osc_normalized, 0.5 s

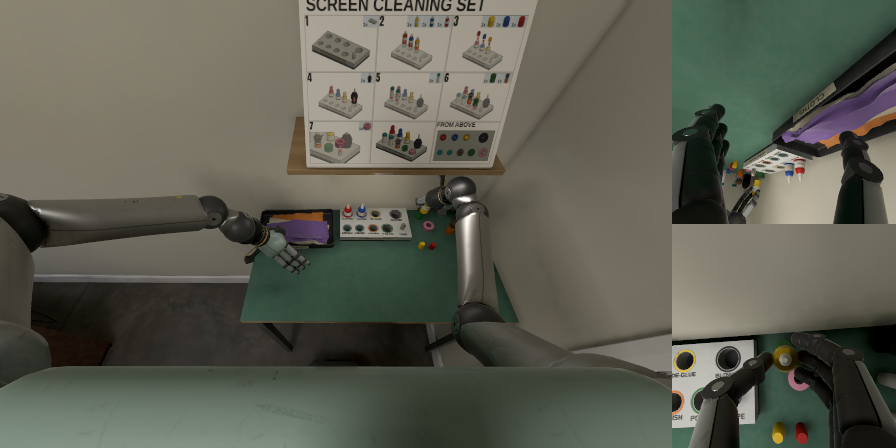R 705 -343 109, 53 -1 -85, -1 -100 1, 26, tips 0 -21 145, 23 17 146, 0 23 147, -23 18 146. L 517 149 94, 23 -39 -89, 85 52 -1, 126, tips 0 75 145, 23 -74 147, 0 -74 147, -23 -74 147. Base. Head 0 54. Camera 128 0 784, 58 0 -81, 0 -100 0

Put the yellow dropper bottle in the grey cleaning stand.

[-0.006, 0.525, -0.005, -0.011, 0.015, 0.311, 0.82, 0.000, -0.011, 0.003, 0.000, 0.007, 0.000, 0.000, 0.011, 0.000, 0.000, 0.008, 0.000, 0.000, 0.002, 0.000, 0.000, 0.000, 0.000, -1.00, 0.000, 0.000, 0.000, 0.000, 0.000, 0.000, 0.000, 0.000, 0.000, 0.000, 0.000, 0.000, 0.000, 0.000, 0.000, 0.000, 0.000]
